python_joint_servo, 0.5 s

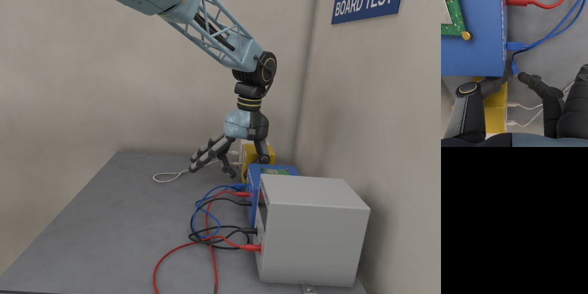R joints 28 88 58 53 -63 65 -130, 940 -82 57, 1 8 -100, -84 54 4, 18, tips 0 -24 175, 30 123 159, 0 17 176, -30 124 158. Torso joints 683. Camera 413 -744 378, 55 79 -29, 83 -55 7
arm.servo_j([0.494, 1.528, 1.009, 0.918, -1.092, 1.130, -2.270])
arm.gripper.move(0.018)
arm.move_thumb(0.000, -0.024, 0.175)
arm.move_index(0.030, 0.123, 0.159)
arm.move_middle(0.000, 0.017, 0.176)
arm.move_ring(-0.030, 0.124, 0.158)
torso.move(0.683)

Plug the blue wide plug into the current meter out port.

arm.servo_j([0.492, 1.532, 1.007, 0.912, -1.092, 1.128, -2.273])
arm.gripper.move(0.026)
arm.move_thumb(0.000, -0.025, 0.176)
arm.move_index(0.030, 0.126, 0.156)
arm.move_middle(0.000, 0.024, 0.178)
arm.move_ring(-0.030, 0.125, 0.157)
